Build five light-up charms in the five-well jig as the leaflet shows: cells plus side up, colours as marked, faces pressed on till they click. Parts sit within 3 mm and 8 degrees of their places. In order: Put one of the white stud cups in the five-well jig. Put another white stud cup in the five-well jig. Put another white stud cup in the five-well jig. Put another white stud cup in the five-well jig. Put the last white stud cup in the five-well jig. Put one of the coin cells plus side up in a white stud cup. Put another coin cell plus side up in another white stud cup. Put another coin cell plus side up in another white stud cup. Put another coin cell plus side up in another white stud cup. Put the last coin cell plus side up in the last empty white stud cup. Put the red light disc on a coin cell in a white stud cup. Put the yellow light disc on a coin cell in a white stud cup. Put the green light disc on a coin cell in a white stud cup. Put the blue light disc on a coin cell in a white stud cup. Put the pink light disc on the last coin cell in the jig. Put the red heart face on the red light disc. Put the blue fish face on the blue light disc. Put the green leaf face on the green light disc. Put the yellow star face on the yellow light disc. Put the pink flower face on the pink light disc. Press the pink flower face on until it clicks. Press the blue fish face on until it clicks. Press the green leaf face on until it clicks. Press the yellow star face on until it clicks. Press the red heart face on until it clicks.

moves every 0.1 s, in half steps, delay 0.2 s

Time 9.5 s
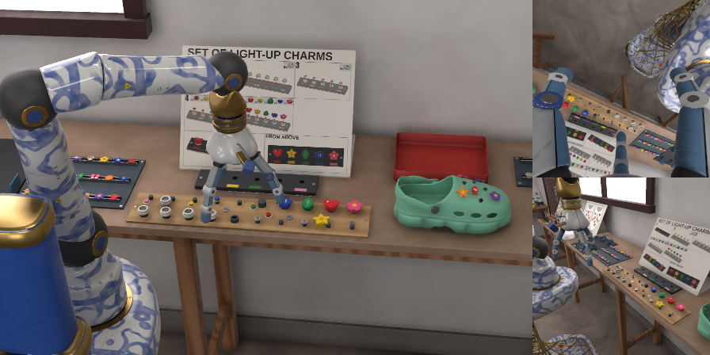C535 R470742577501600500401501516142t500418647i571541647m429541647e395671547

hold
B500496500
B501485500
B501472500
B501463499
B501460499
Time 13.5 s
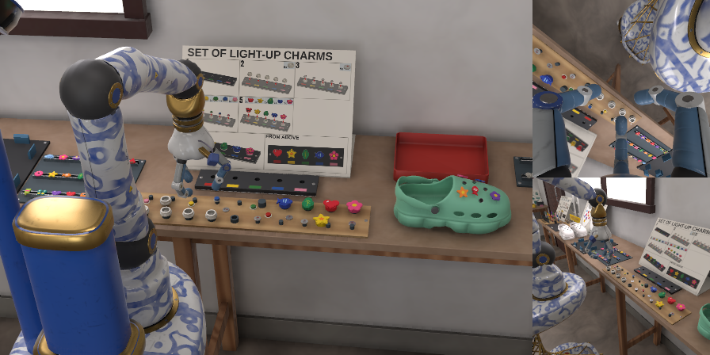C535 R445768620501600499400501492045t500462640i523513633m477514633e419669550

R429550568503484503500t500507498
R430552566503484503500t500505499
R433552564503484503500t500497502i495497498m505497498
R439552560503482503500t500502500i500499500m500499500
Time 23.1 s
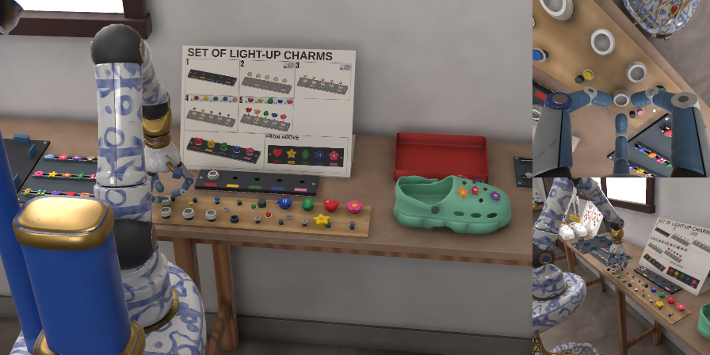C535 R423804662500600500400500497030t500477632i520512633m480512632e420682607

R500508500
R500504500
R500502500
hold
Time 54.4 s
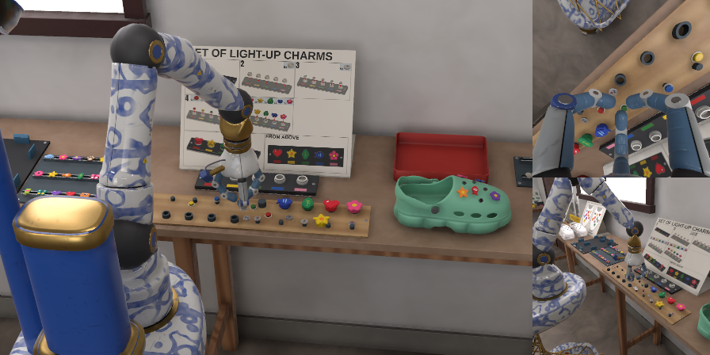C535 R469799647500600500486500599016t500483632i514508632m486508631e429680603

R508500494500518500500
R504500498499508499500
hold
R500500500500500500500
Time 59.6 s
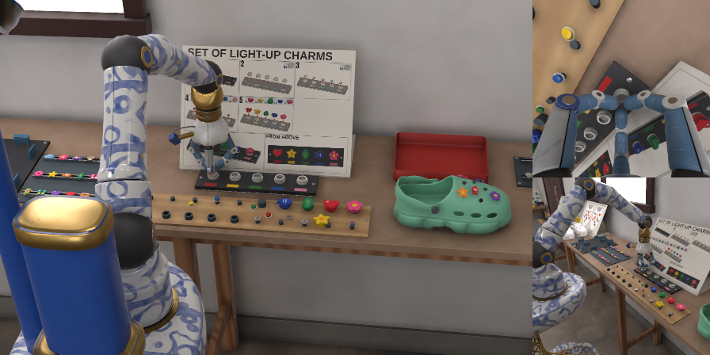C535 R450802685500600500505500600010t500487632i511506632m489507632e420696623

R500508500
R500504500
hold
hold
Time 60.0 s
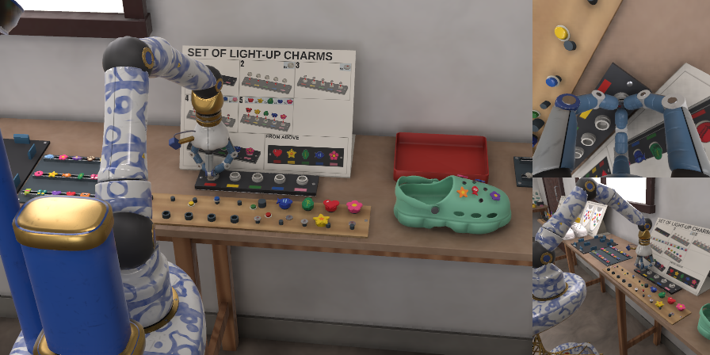C535 R450805685500600500505500600010t500487632i511506632m489507632e420697625

Rt500501499i498499499m502499499
R500500500499498499500t500500499i499500500m501500500
Rt500499500i501501500m499501500
R500498500500500500500t500498500i502501500m498501500
R500492500t500497500i503502500m497501500
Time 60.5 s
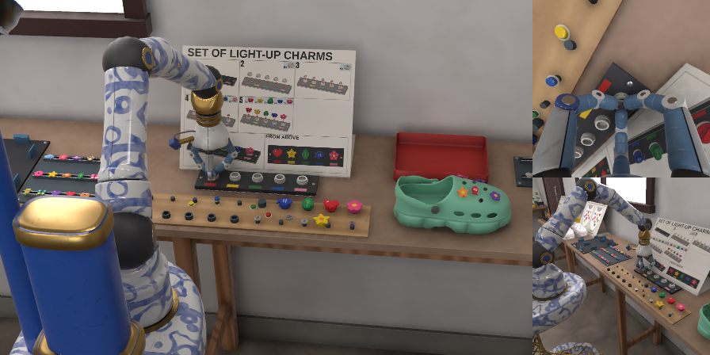C535 R450805685500600500504500600011t500486632i511506632m489507632e420697625

R501484499i503502500m498501500
R505472491t500498500m498501500
R512464481t500499501m499501501
R525468461
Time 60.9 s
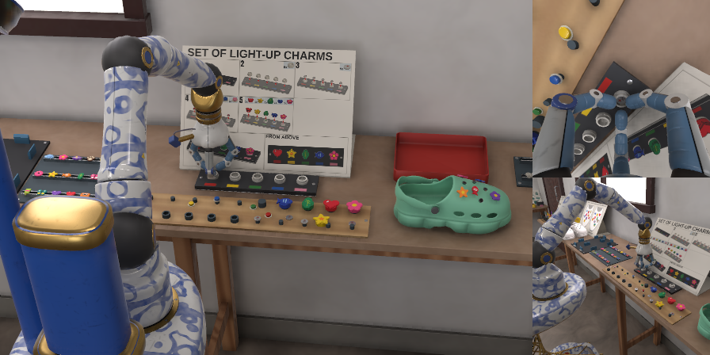C535 R450803685500600500504500600017t500483632i514508632m486508632e420696624

R539480440
R547490426
R551498422
R552504420
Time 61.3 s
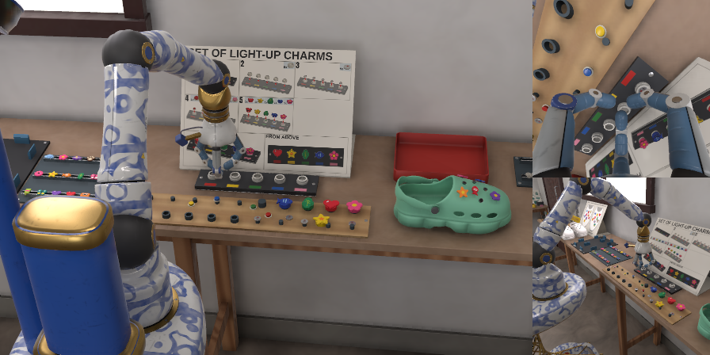C535 R457797675500600500504500600018t500483633i515508632m485509633e422690618

R552506420
R551506419
R549506423
R543504433
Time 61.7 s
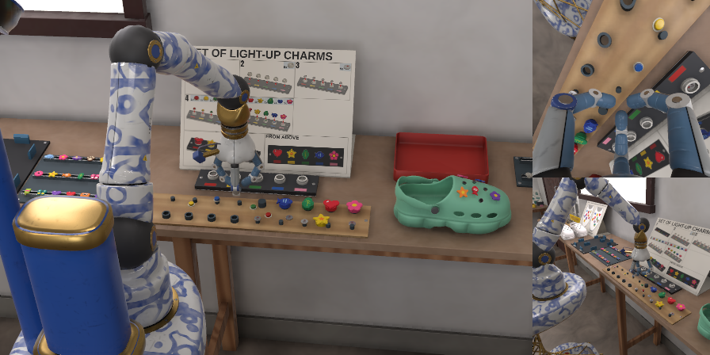C535 R468798658500600500504500600018t500483633i515508632m485509633e427684610

R533502446e509492484
R524500462
R517500475
R509500487
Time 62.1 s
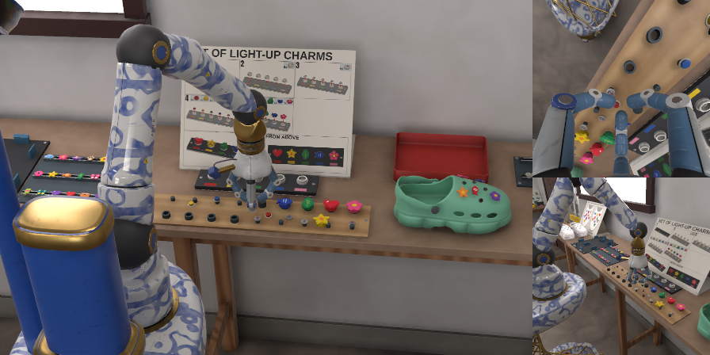C535 R476799645500600500504500600018t500483633i515508632m485509633e431681605

hold
hold
R500500500
R500502500
R499512499
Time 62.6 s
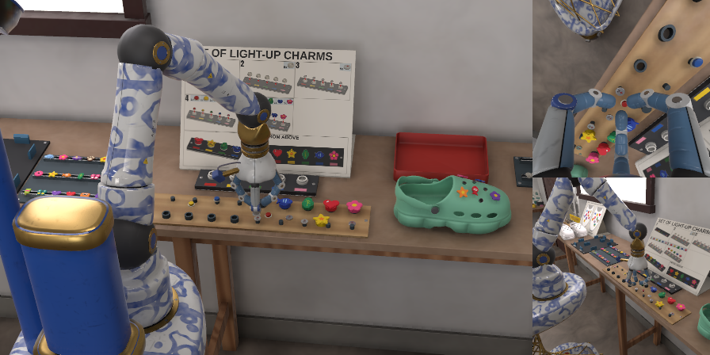C535 R478799642500600500504500600018t500483633i515508632m485509633e432681604

R500524497
R500530497
R499530499
R499524499
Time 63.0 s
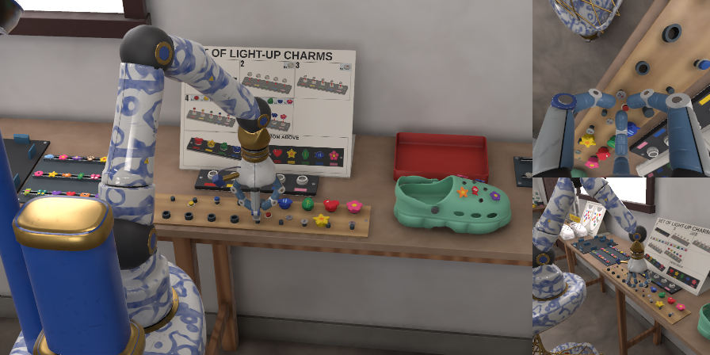C535 R478802642500600499504501600018t500483633i515508632m485509633e433682605

R500516500
R499510499
R499506499
hold
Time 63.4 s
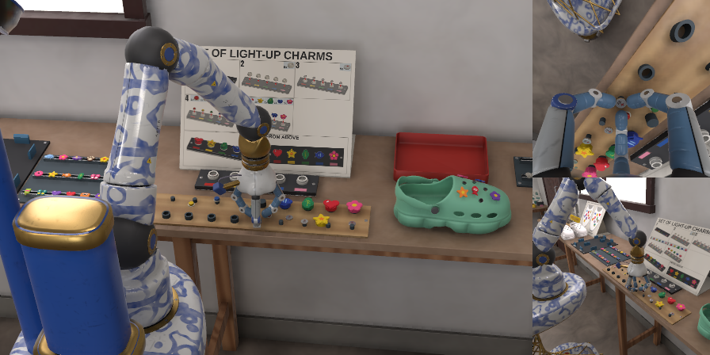C535 R477807642500600499504501600018t500483633i515508632m485509633e435684608

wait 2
Rt500505500i496498500m504497500
hold
Rt500505500i496498500m505497500
Rt500500499i500499500m501500499
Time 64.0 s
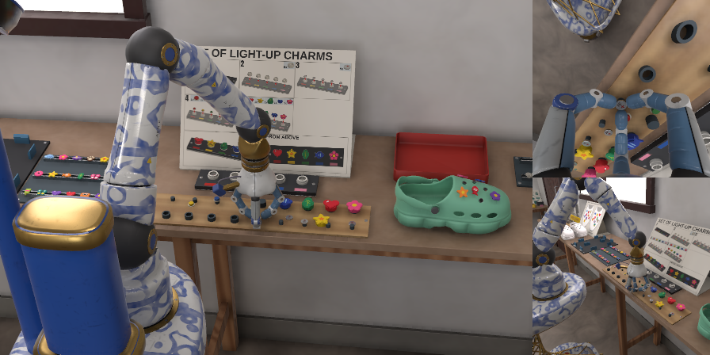C535 R477808642500600500504500600014t500485633i513508632m487508633e435684608

Rt500501498i497498498m503498497
Rt500503498i496497497m505497496
R500496500
R500488500
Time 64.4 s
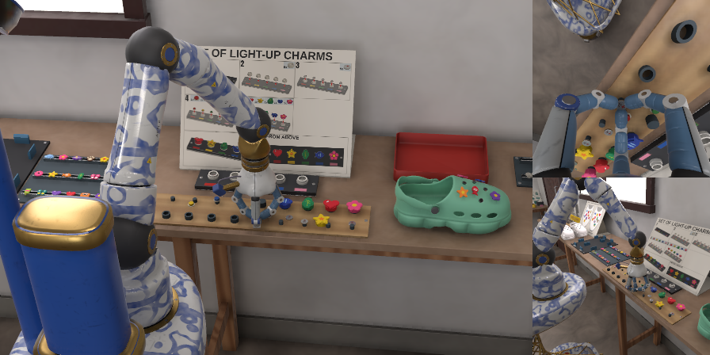C535 R477808642500600500504500600011t500486632i512507632m488507632e435684608

R500474503i496498497
R498458509m503498498
R491454527
R481460556
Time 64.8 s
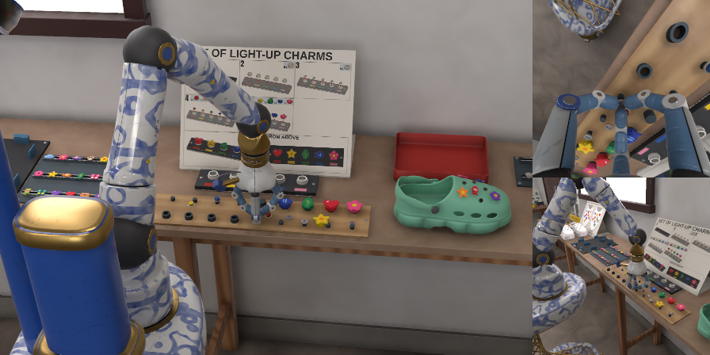C535 R477804642500600500504500600010t500487632i512506632m489506632e434683607

R472474580500500500500
R468492593
R467504598
R466508599
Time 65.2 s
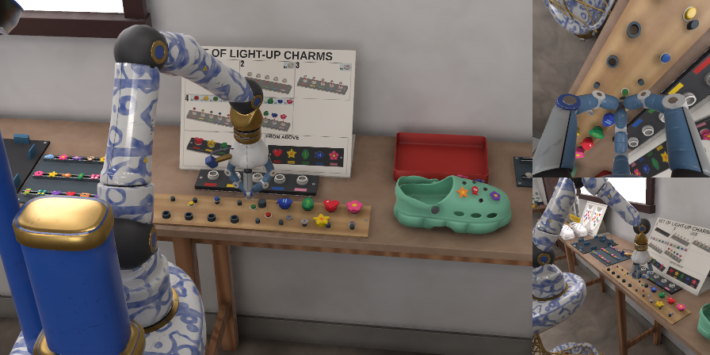C535 R473796655500600500505500600010t500487632i512506632m489506632e430683607

R468508590
R473506576e486534542
R481504559e487528532
R487502540
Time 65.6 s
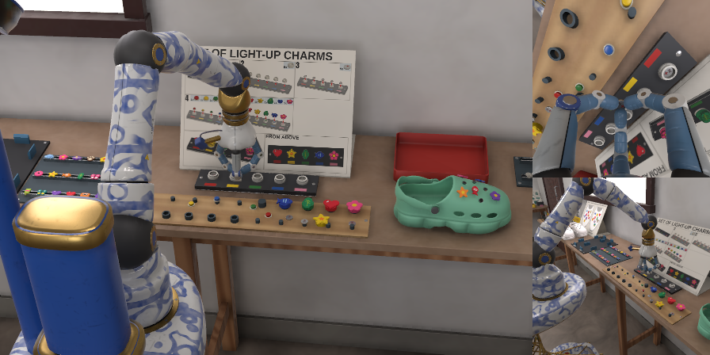C535 R466798675500600499505501600010t500487632i512506632m489506632e427691618

R492500523
R496500510
hold
hold
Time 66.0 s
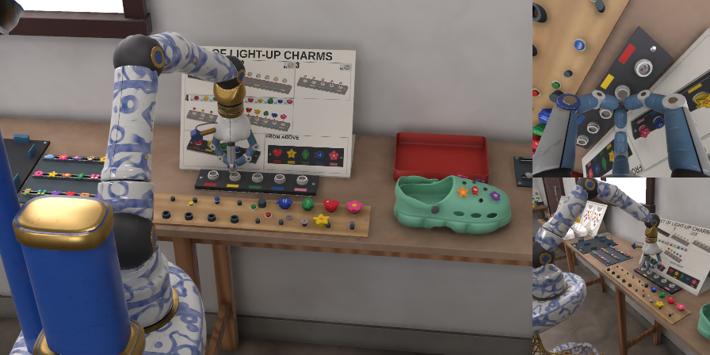C535 R463798683500600500504500600010t500487632i512506632m489506632e425695623

Rt500503498i496498498m503500499
R500504500
R501514501
R501522501
R501524501
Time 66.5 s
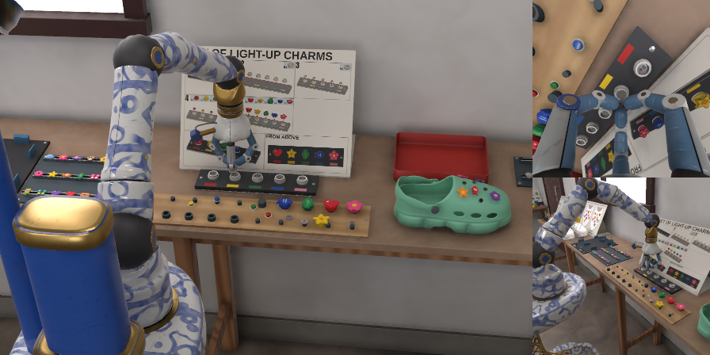C535 R463799683500600500504500600010t500487632i512507632m489506632e425695623

R500522500t500501498i497498498m502500499
R500516500
R500510500
R501506499t500502499
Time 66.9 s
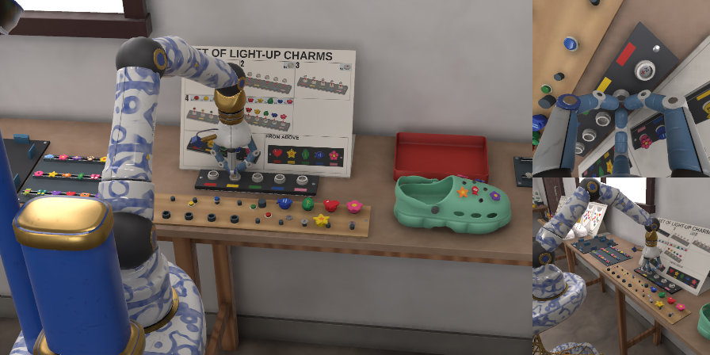C535 R463803683500600500504500600010t500487632i512507632m489506632e426698625

hold
hold
hold
Rt500501500i499499499m501499500
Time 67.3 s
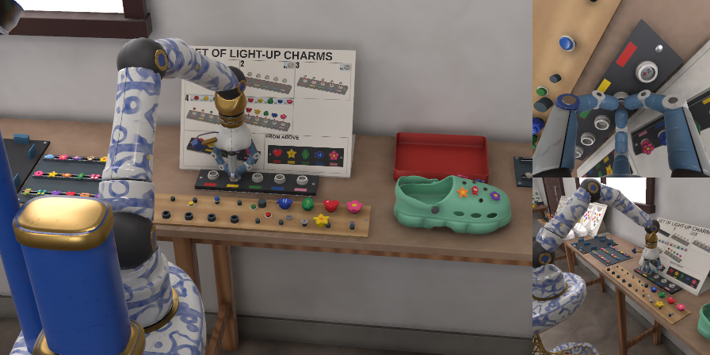C535 R464805683500600500504500600010t500487632i512507632m489507632e426698625

Rt500499500i499500500m500499500
Ri501501500m499501500
R500498500t500498500i502501500m498501500
R500492500t500497500i503501500m497502500
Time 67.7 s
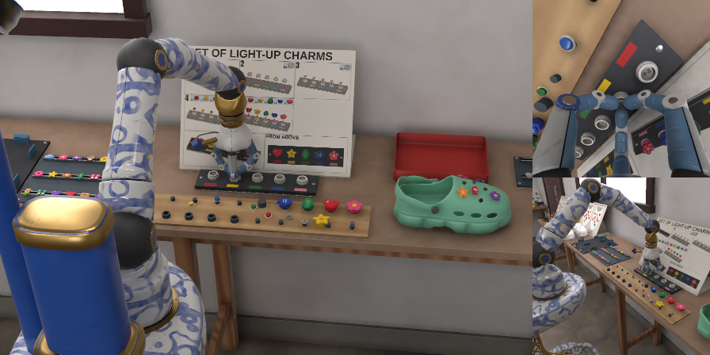C535 R464805683500600500504500600010t500487632i512507632m489506632e426698625

R501484499t500495500i504502500m495503500
R505472491500502500500t500495500i504502500m495503500
R513464482500504500500i503502500
R530468462500506500500
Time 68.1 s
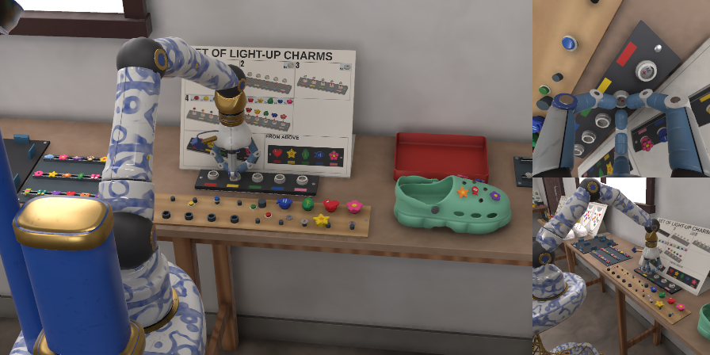C535 R464803683500600500504500600017t500483632i514508632m486508632e426697625

R544480443500508500500
R554492430500510500500
R558500426499510501500
R559504424499512501500
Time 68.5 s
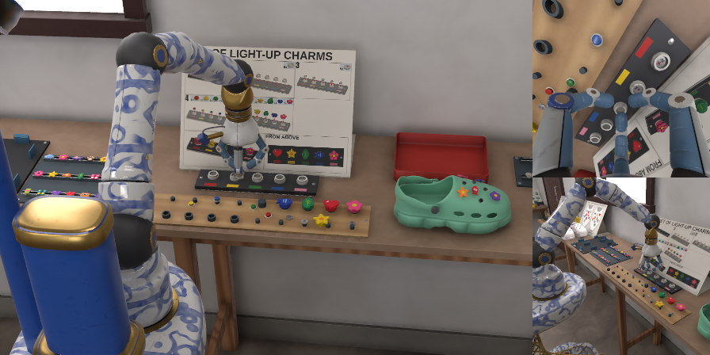C535 R469797675500600501509499600024t500480632i517510632m483510632e428692619

R561506425500512500500
R558506426499512499500
R555506428499510499500
R547504437500508500500
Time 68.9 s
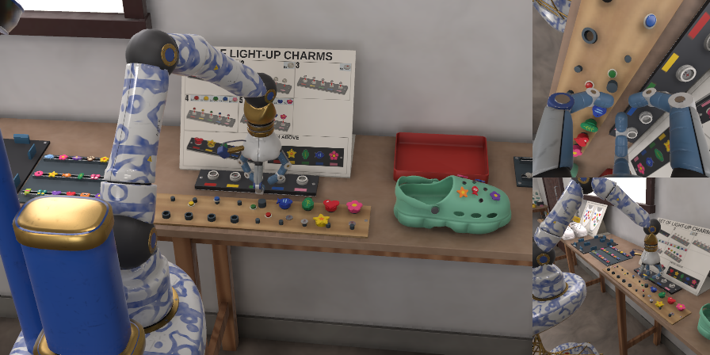C535 R482798659500600501517499599024t500480632i517510632m483510632e434688613

R540502450500508500500
R528500463
R519500477499504499500
R509500487
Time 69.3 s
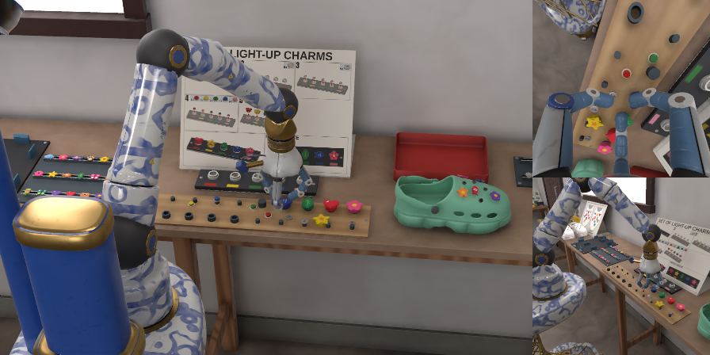C535 R492799646500600501524499597024t500480632i517510632m483510632e440686609

Re497504506
hold
R500500500
R501502499
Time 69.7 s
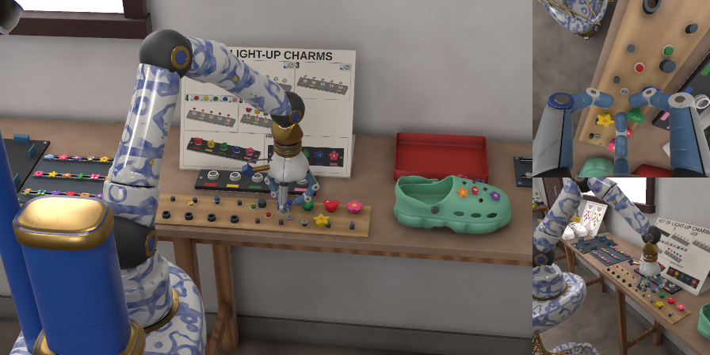C535 R495799642500600500526499597024t500480632i517510632m483510632e440686609

R499514499
R497528497
R497534497499500501500
R499534499
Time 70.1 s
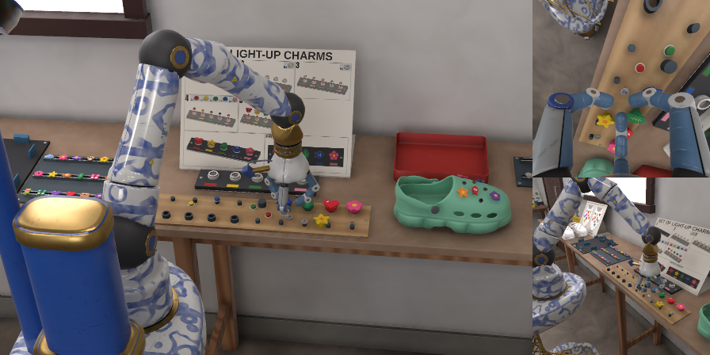C535 R495800642500600500525500597024t500480632i517510632m483510632e441687609

R500530500
R499524499
R499514499
R500508500
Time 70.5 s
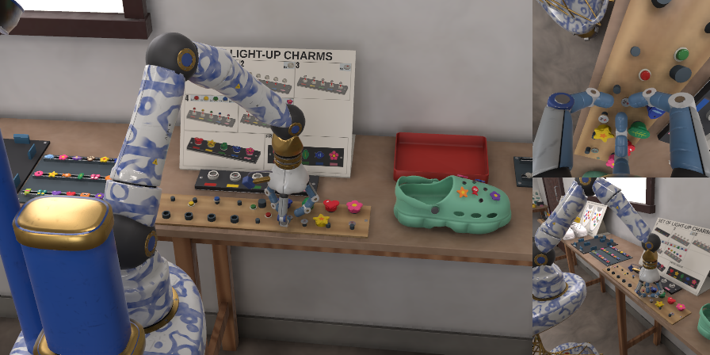C535 R495807642500600499525501597024t500480632i517510632m483510632e443690612

Rt500500501
hold
Ri500501501
Rm499500502
Rt500502500i498499500m501499501
Rt500505501i496498501m503498501
hold
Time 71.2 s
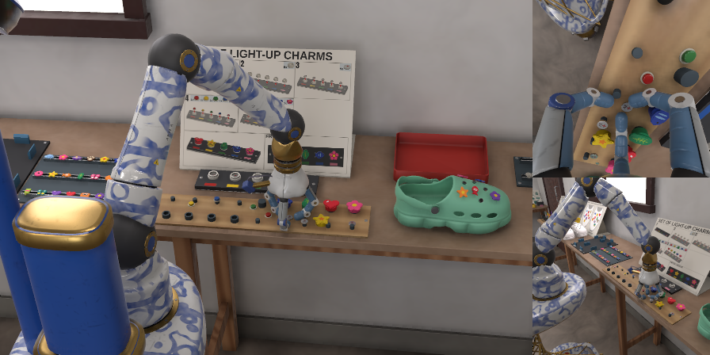C535 R495809642500600500525500597024t500480632i517510632m483510632e444691613

Rt500504500i497498500m504498500
Rt500500499i498499499m502499499
Rt500501498i496498497m503498498
Rt500501499
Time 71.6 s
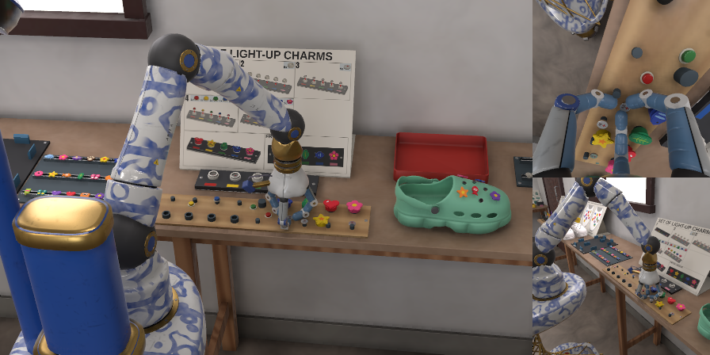C535 R495809642500600500525500597015t500486632i514508633m486508632e444691613

R501502499
R503500497i497499499
R503500497
hold
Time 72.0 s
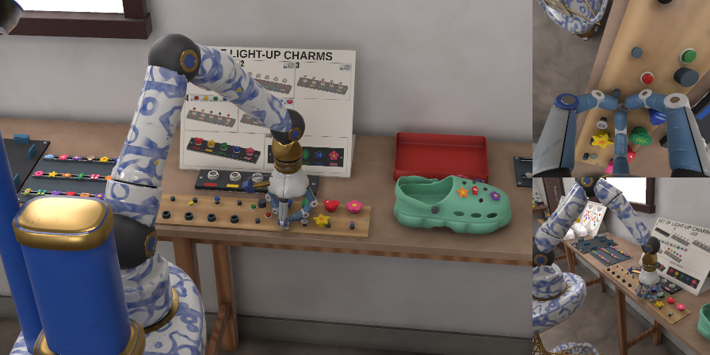C535 R495810642500600500525500597013t500486631i513507631m486507631e444691613

hold
R500500500
Rt500498500i499500499m501501500
Rt500495501i503502500m498503501
Rt500494501i504503501m496503501
Rt500495501i504503501m496503501
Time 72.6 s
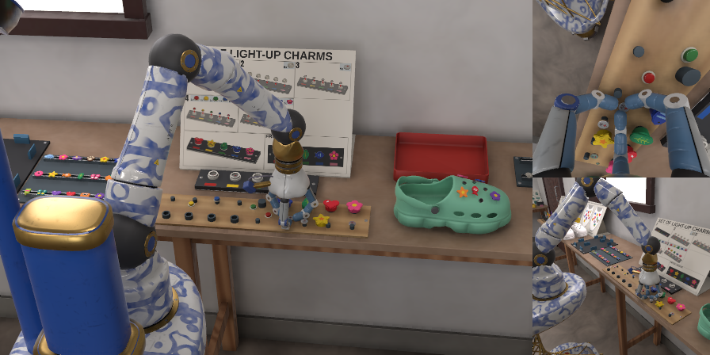C535 R495809642500600500525500597013t500486631i513507632m486507631e444691613

Rm496503502
R500500500t500498501i502502501
Ri502501501m497502502
R500498500
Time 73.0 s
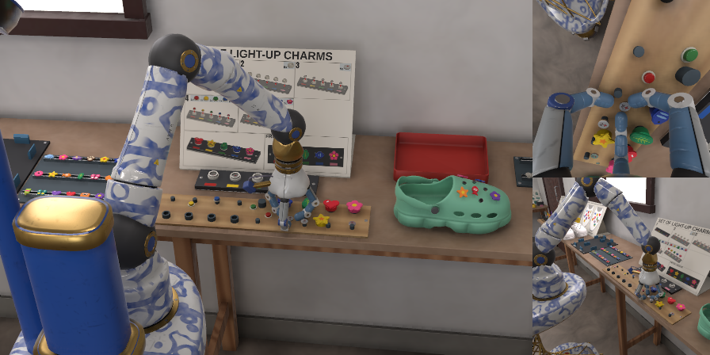C535 R495809641500600500525500597024t500480632i517510632m483510632e444691613

R500494500i501500500
R500486500
R501474501t500501500m500500499
R501464501i499500500m501499499
R504458501
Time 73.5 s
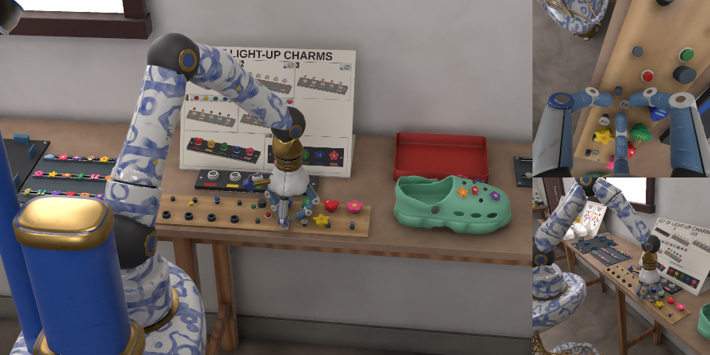C535 R495807641500600500525500597027t500479633i518510633m481511634e443690612

R506460503m501499500
R509478505
R510494507500500500500
R507502504
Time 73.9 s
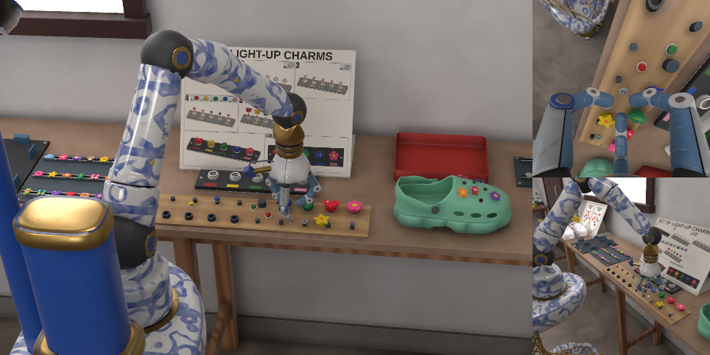C535 R496799642500600500525500597025t500480633i517510633m482510633e441687609

hold
hold
R501500499500496500500t500501500i499499500m501500500
R503498497500490500500t500501499i499499499m502499499
R507498495500482500500t500503498i496498498m504498498
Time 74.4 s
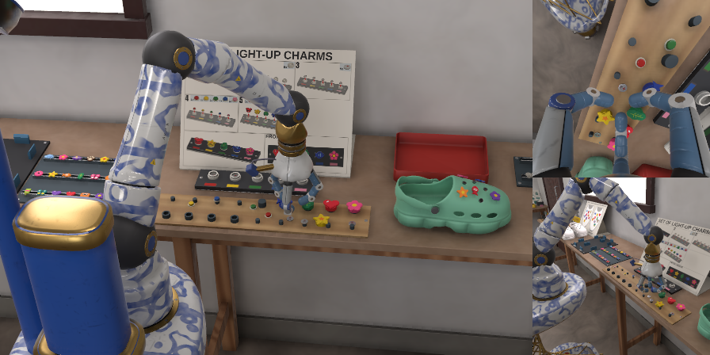C535 R497799643500600500525500597025t500480633i517510633m482510633e442687609

R510500493500476500500t500500499i499500500m501500500
R512500490501466499500t500502499i498499499m502499499
R514498488501458499500t500501501i500500501m501500501
R515498487500454500500t500500501i499499500m501499500
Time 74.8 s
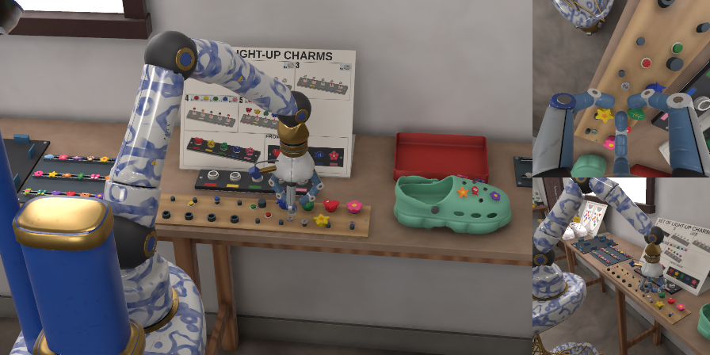C535 R498799642500600500514500599020t500482632i515509631m485509632e443687608

R517498488501452501500t500501500i497498499m503498499
R514498488501458501500i499499500m501499500
R512498490500466500500t500501501i501500501m499500501
R508500494500474500500t500500501
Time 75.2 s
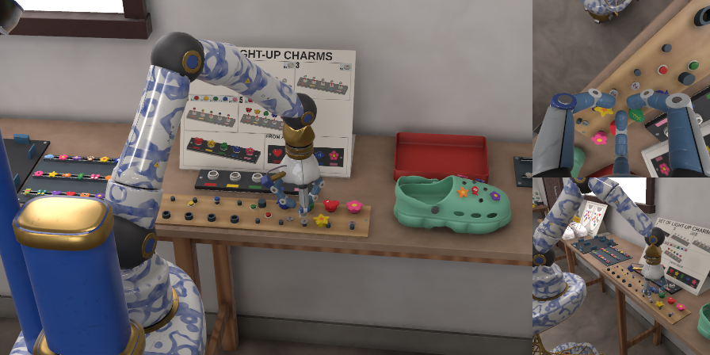C535 R502799639500600500480500598017t500482632i514508632m486508632e447686605

R507500495500484500500
R503500497500492500500
hold
hold
